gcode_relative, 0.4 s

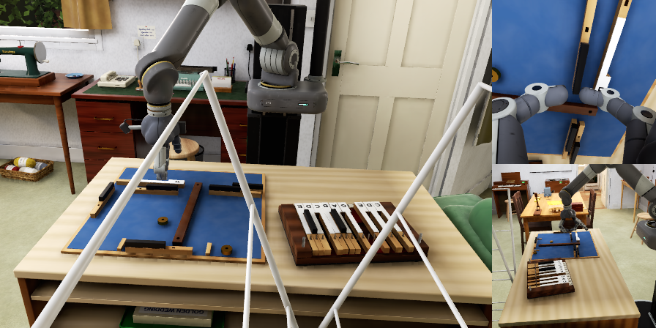R 575 -320 81, -5 0 -100, -99 -12 5, 13, tips 0 -20 158, 30 125 157, 0 17 160, -30 125 157. Base. Camera 1553 -66 570, -91 -3 -42, -4 100 3

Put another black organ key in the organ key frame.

G91 G1 X-10.0 Y-27.1 Z-16.0 A-0.1 B0.0 C-5.4 S13.5
